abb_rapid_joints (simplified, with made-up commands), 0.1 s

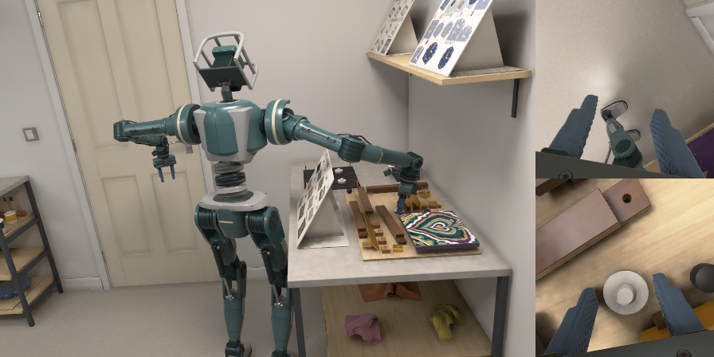R joints 123 117 -137 69 -88 80 -136, 149 -658 29, -2 24 -97, 100 6 0, 54. L joints 91 106 -115 104 -96 67 -126, 257 551 81, 0 -1 -100, 81 -58 0, 52. Torso joints 465. Base. Camera -1507 -819 770, 86 38 -33, 37 -92 -11
T_ROB_R: MoveAbsJ [122.9,116.7,-136.8,69.2,-87.8,79.6,-136.3], v10, fine, tool0;
T_ROB_R: g_MoveTo 53.9;
T_ROB_L: MoveAbsJ [91.3,105.9,-115.4,104.2,-96.0,66.9,-125.9], v10, fine, tool0;
T_ROB_L: g_MoveTo 51.7;
Set_torso [464.9];
Set_base [0.0,0.0,0.0];

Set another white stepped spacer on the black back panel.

T_ROB_R: MoveAbsJ [123.2,116.7,-137.7,69.1,-87.6,79.0,-136.4], v40, fine, tool0;
